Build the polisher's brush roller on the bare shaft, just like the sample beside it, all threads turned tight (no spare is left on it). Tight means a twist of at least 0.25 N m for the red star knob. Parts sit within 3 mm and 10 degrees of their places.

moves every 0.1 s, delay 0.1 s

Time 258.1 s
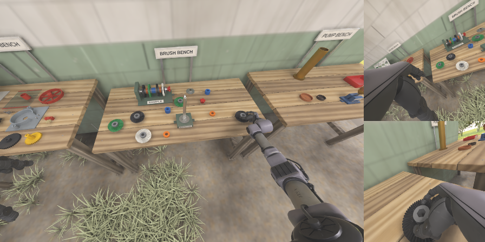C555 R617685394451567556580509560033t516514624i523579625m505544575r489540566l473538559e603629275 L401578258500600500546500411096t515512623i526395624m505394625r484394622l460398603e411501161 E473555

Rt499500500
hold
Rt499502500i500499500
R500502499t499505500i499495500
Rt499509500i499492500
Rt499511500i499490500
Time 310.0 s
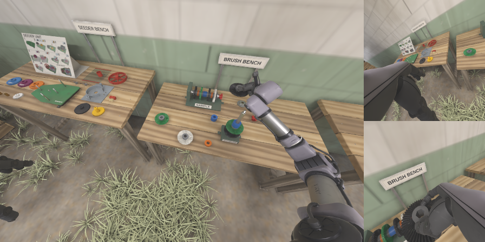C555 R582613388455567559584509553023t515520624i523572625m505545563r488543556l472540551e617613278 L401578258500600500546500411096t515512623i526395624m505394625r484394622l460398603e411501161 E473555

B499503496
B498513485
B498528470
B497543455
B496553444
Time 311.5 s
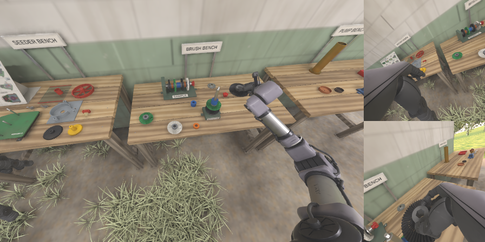C555 R582614388455567559584509554023t515520624i523572625m505545563r488543556l472540551e617613278 L401578258500600500546500411096t515512623i526395624m505394625r484394622l460398603e411501161 E473555

hold
hold
hold
hold
hold
hold
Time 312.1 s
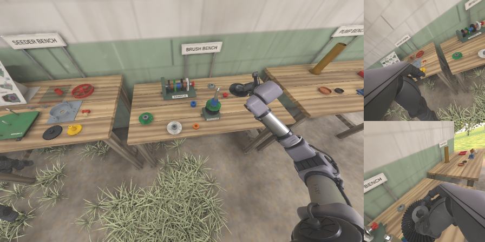C555 R582614388455567559584509554023t515520624i523572625m505545563r488543556l472540551e617613278 L401578258500600500546500411096t515512623i526395624m505394625r484394622l460398603e411501161 E473555

hold
hold
R490500506
R478501513
R464502520500500501500
R458501523499501501500
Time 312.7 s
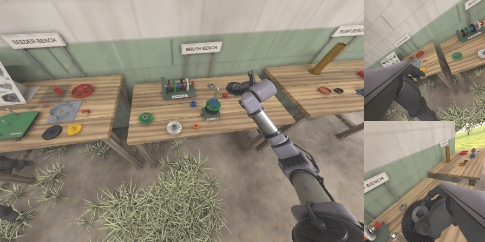C555 R574614393454567559584510554023t515520624i523572625m505545563r488543556l472540551e600623285 L401578258500600500546500411096t515512623i526395624m505394625r484394622l460398603e411501161 E473555

R456501524499501501500
R458503523
R471509515500500500500
R486513507
R497515502
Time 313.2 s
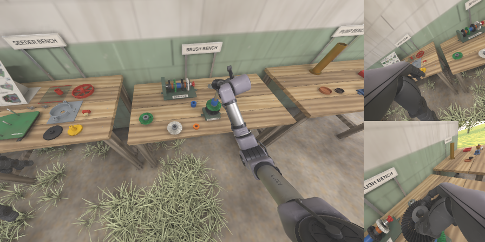C555 R557617402454567558584511553023t516520624i523572625m505545563r488543556l472540551e572628293 L401578258500600500546500411096t515512623i526395624m505394625r484394622l460398603e411501161 E473555

R500514501
R500513500t505523494
R500511500
R501507500
R500502500
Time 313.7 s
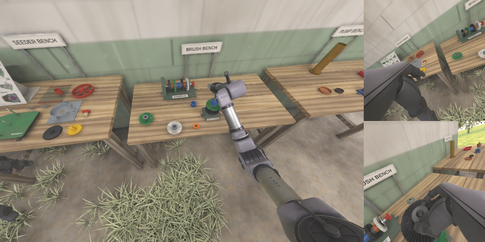C555 R557623402454567558584511553023t517520624i523572625m505545563r488543556l472540551e572630290 L401578258500600500546500411096t515512623i526395624m505394625r484394622l460398603e411501161 E473555

hold
hold
hold
R500512500500499500500
R500526500
R500539499500498500500
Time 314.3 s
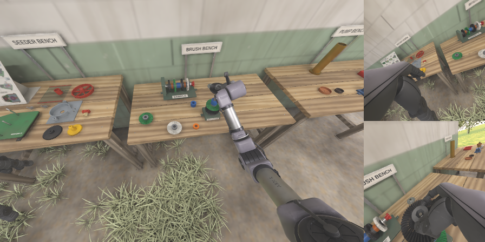C555 R557627402454567558584511554023t517520624i523572625m505545563r488543556l472540551e573632288 L401578258500600500546500411096t515512623i526395624m505394625r484394622l460398603e411501161 E473555

R500543500500498500500
R501539500
R500526500500499500500
R500513500t503519496i498481495
R500505500t502512498i498488498
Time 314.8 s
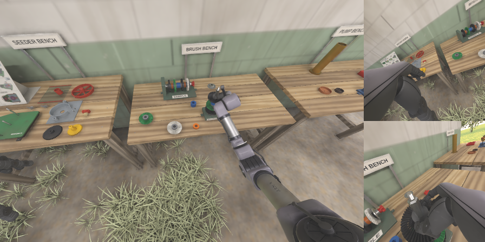C555 R557645402452567557582511556023t517520624i523572625m505545563r488543556l472540551e574636283 L401578258500600500546500411096t515512623i526395624m505394625r484394622l460398603e411501161 E473555

Rt502510498i499490498
hold
Rt501508499i499492499
Rt501503500i500497500
R501500498t500500501i500501500
R505496494500500500500t500499500
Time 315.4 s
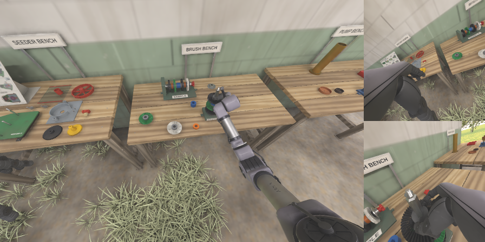C555 R557645402452567557582511556026t517518625i523574626m505545563r488543556l472540551e574636283 L401578258500600500546500411096t515512623i526395624m505394625r484394622l460398603e411501161 E473555

R509491488i500501500
R514484478500498500500i500501500
R515482467500496499500t499496500i500504500m500499505r500498504l500499504
R509487457500491499500t499493500i501507500m500498507r500497506l501498505
R499497452499487499500t499492500i501508500m500498507r500498507l501498506
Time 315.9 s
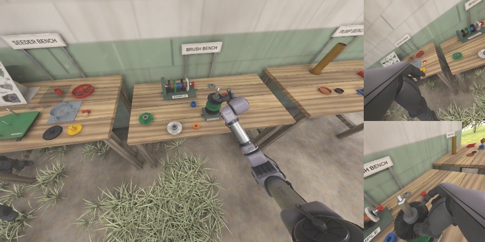C555 R562638388450568554579510561031t516515625i523578626m505543567r488541559l473539554e592636274 L401578258500600500546500411096t515512623i526395624m505394625r484394622l460398603e411501161 E473555

R489511457499484498500m500500506r500499506l500499504
R483522465499482498500m500501504l500500503
R478534476499482498500m500501503r500500502l500500502
R476541486499482498500r500500501
R475544493499484499500r500500501
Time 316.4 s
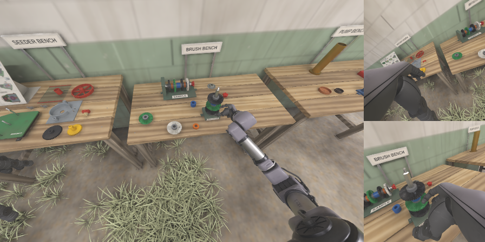C555 R553651371439571536557508581039t515509625i524583626m505543574r489540565l473538559e602638261 L401578258500600500546500411096t515512623i526395624m505394625r484394622l460398603e411501161 E473555

R476545497499485499500
R477545499499485498500
R477544500499486498500
R481536500500489499500
R486526499500492499500
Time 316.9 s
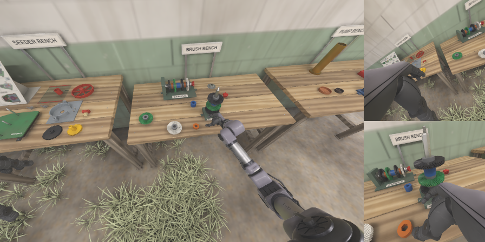C555 R541674370434573519535508593039t515509625i524583626m505543574r489540566l473538559e589645259 L401578258500600500546500411096t515512623i526395624m505394625r484394622l460398603e411501161 E473555

R493513499
R498504500
hold
hold
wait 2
R491507502t500502500i500497500
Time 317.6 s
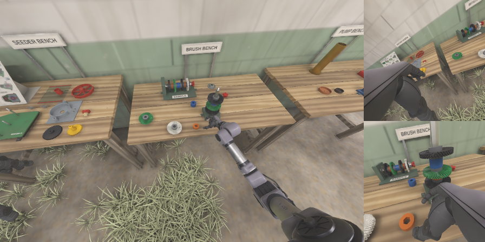C555 R539677369434573517532508594039t515509625i524583626m505543574r489540566l473538559e587646259 L401578258500600500546500411096t515512623i526395624m505394625r484394622l460398603e411501161 E473555

R481515505t500503500
R472522507t500510499i499490499m500500498r500500498l500500499
R471525507t500501500i500499500m500500501r500500501l500500501
R477523505i500502500m500500501r500500501l500500501
R485519503m500500501r500500501
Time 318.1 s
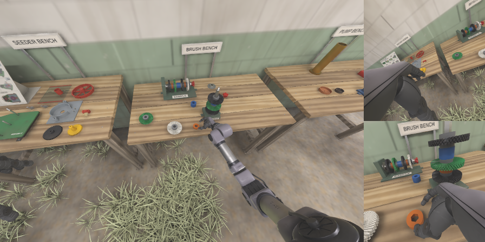C555 R528687372434573516532508594031t515515624i523578626m505543574r489540566l473538559e571649261 L401578258500600500546500411096t515512623i526395624m505394625r484394622l460398603e411501161 E473555

R493511501500500500500
hold
hold
hold
hold
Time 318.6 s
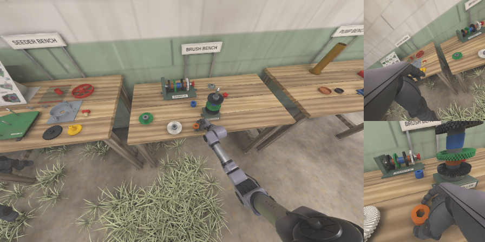C555 R525691372434573516532508594035t515512625i524581626m505543574r489540566l473538560e568649261 L401578258500600500546500411096t515512623i526395624m505394625r484394622l460398603e411501161 E473555

Rt500504500i500497500
R501501501t500508500i500493500
Rt500511500i499490500
Rt500503500i500497500l500500499
Rt500510498i499490498m500500498r500500498l500500498
Rt501519496i499482495m500500497r500500497l500500497
Rt501523495i498479494m500500497r500500497
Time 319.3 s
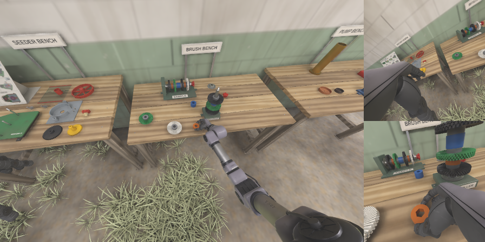C555 R525691373434573516532508594027t515517624i523575626m505544573r489540565l473538558e568649262 L401578258500600500546500411096t515512623i526395624m505394625r484394622l460398603e411501161 E473555

R500498500t502525494i498477494m500500497r500500497l500500498
R500487500i498478494m500500497r500500497l500500498
R501472501m500500497r500500497l500500498
R504458503t505524494m500500497r500500497l500500498
R507449506500501500500
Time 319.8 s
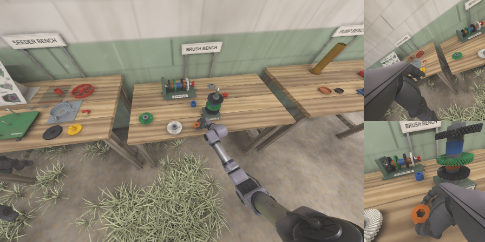C555 R526683373434573517532508594025t513519624i523574625m505544568r489540560l473538555e571648262 L401578258500600500546500411096t515512623i526395624m505394625r484394622l460398603e411501161 E473555

R509447509500502500500m500500497r500501497l500501498
R510446510500503500500
R511446511500503500500m500500497l500501498
R511447511500502500500m500501498r500501499
R511446511500502500500
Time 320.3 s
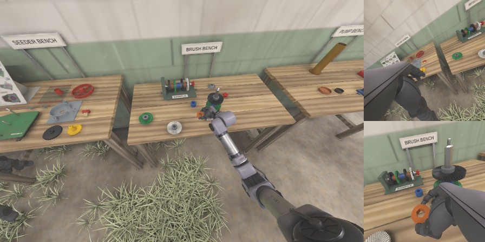C555 R531655378435573520537508593025t514519624i523574625m505544564r488541557l473539552e578643271 L401578258500600500546500411096t515512623i526395624m505394625r484394622l460398603e411501161 E473555

R512446511500502500500m500501499r500502499l500501499
R514449513500502500500
R518451517500503500500
R524457523500503500500
R529465528500502500500
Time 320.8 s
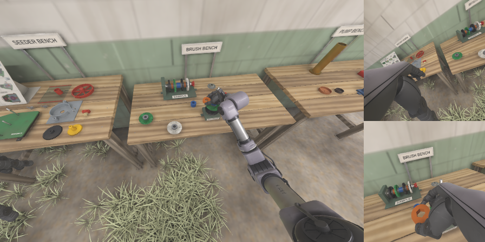C555 R539628385436573523541508591026t514519624i523574625m505545563r488543556l472540551e584631285 L401578258500600500546500411096t515512623i526395624m505394625r484394622l460398603e411501161 E473555

R534477532500502500500
R535488534
R530496529
R522500522t505524495
R512502512
